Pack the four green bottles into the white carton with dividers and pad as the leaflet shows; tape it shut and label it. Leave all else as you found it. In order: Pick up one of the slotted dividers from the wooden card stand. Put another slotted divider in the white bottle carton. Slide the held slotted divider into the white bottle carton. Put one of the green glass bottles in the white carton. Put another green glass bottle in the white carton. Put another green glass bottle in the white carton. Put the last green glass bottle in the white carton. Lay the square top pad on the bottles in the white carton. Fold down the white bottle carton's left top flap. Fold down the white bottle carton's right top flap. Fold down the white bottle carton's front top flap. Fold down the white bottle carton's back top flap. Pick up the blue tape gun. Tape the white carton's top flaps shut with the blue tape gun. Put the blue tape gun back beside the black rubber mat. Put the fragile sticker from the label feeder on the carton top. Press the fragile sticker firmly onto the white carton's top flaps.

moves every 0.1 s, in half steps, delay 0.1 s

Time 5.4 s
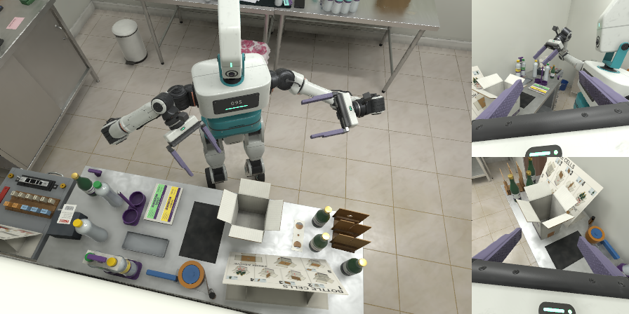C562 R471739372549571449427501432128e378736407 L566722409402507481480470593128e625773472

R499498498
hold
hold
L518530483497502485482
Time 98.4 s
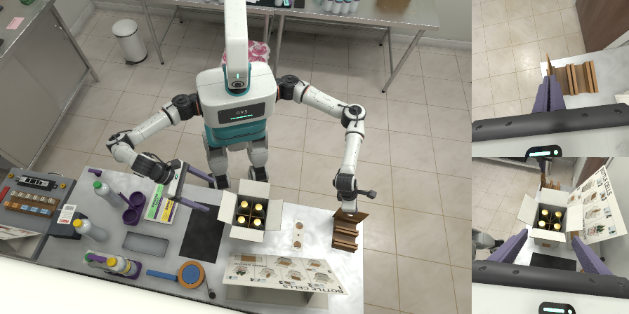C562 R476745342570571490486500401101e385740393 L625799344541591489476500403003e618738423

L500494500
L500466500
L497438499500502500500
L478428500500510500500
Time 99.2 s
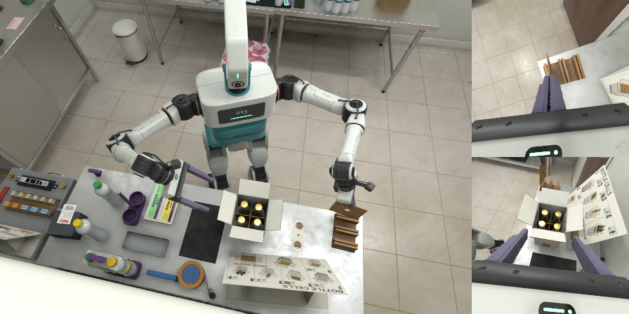C562 R476745342570571490486500401101e385740393 L612778344538591482456500410002e616728424

L412444502502536503500
L412444502504538502500
L413444501503538501500
L413446501501536502500
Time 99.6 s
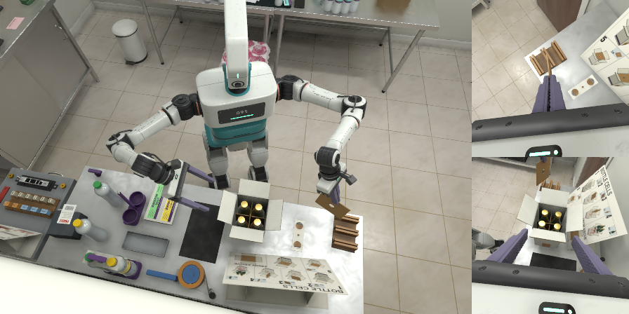C562 R476745342570571490486500401101e385740393 L592765344531591474432501426002e612722422

L415448502502536503500
L419450502502536503500
L423452501502536503500
L428456500501538502500
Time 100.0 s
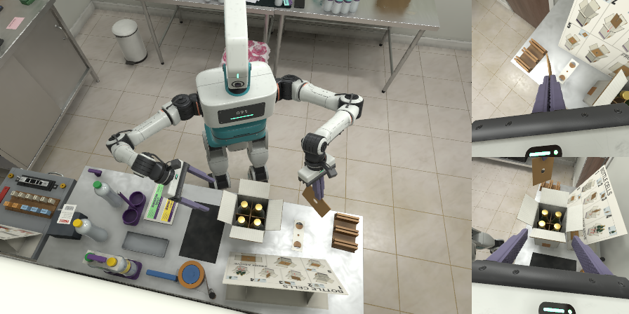C562 R476745342570571490486500401101e385740393 L574754345521592468414501448002e607716419

L431460501501538502500
L435464500501536502500
L441468501500536500500
L454474500495536496500
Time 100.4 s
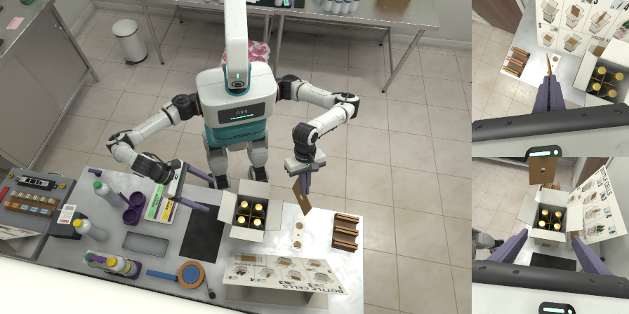C562 R476745342570571490486500401101e385740393 L559746345510593464403501475002e601713417

L464478497490534492500
L469482497489532491500
L472484497489532491500
L473486496487534492500
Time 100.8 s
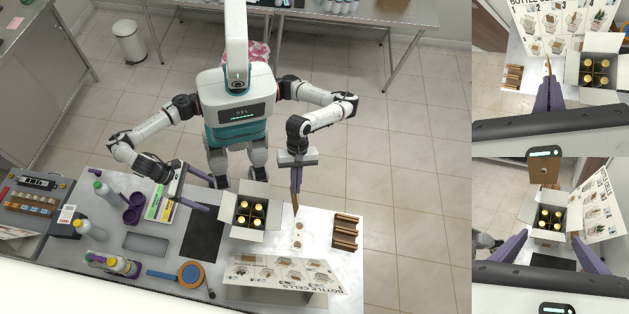C562 R476745342570571490486500401101e385740393 L552741344506589455400507500002e601712418

L476486497486534490500
L476488497486532490500
L476488497489532491500
L479490497489534491500e511500509
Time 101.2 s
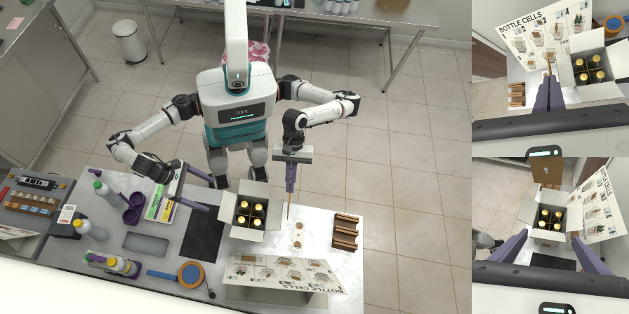C562 R476745343570570490486500401101e385740393 L546738344500584445404516525002e603713419

L480492499489534491500
L483494500487534492500
L482496498486534490500
L484496498488532489500
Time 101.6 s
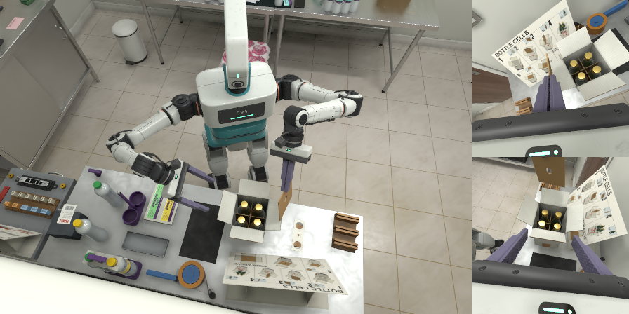C562 R476745342570570490486500401101e385740393 L542737343491578438416527547002e607715421

L484496498489532491500
L484498498487534492500
L486500500487534492500
L484500501488532489500
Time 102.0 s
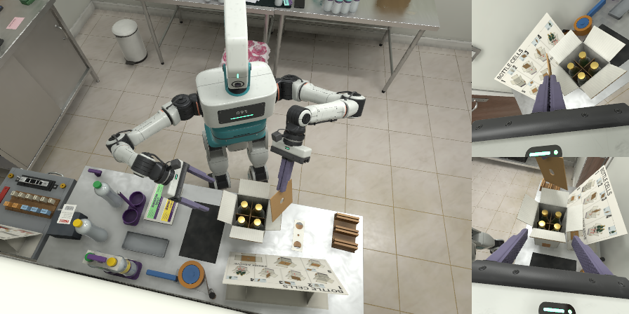C562 R476745342570570490486500401101e385740393 L539736343480573435432538563002e611718422

L484498501488532489500
L484500501489534491500
L485502503489534491500
L485504503488534489500
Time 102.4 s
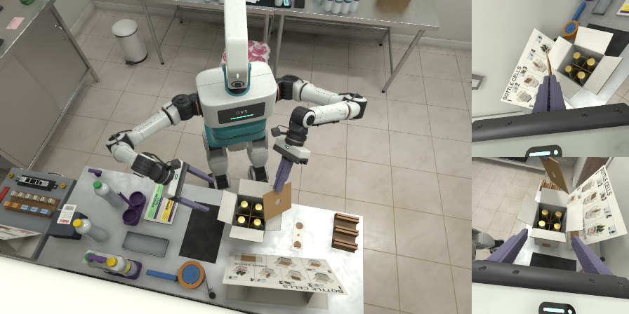C562 R476745342570570490486500401101e385740393 L535736344469569435454549574002e614723423

L483504504486534490500
L483504504487532492500
L481508503486532490500
L471520507483530490500
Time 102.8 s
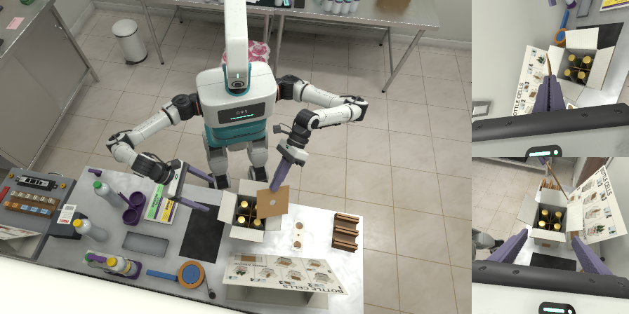C562 R476745343570571490486500401101e385740393 L531738344458565437478560577002e616727424

L460532512478526488500
L455546516475524488500
L454556517476526490500e509528503
L456558517476526490500e507528503
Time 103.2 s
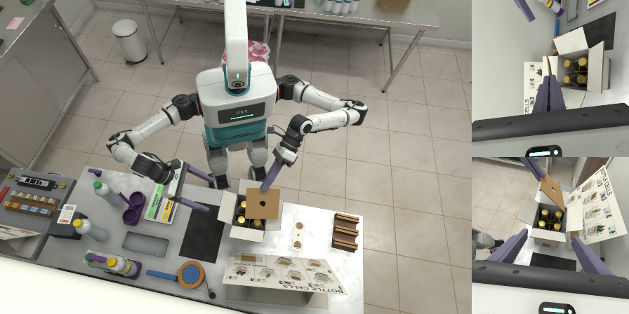C562 R476745343570570490486500401101e385740393 L521747348450557435499574567002e618733424

L459554518478524488500e502534496
L475534512488514493500e499522496
L491512504
L498502501500500500500
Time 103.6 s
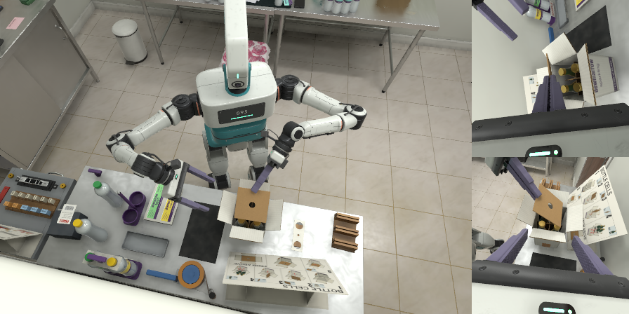C562 R476745342570571490486500401101e385740393 L516755350446553435510581558002e618738424

L500500500
hold
L502502499
L500516493
L498530487
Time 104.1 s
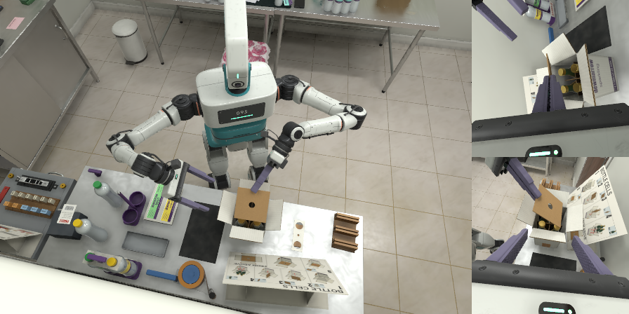C562 R476745343570570490486500401101e385740393 L516756350446553435510581558002e618739423

L497536485
L497536485
L498530487
L499524491500500500512
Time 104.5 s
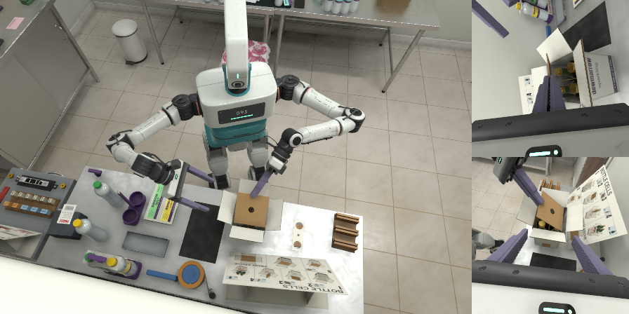C562 R476745342570571490486500401101e385740393 L515763346446553435510581558002e618743422

L499512496
hold
hold
L501502502502500499500
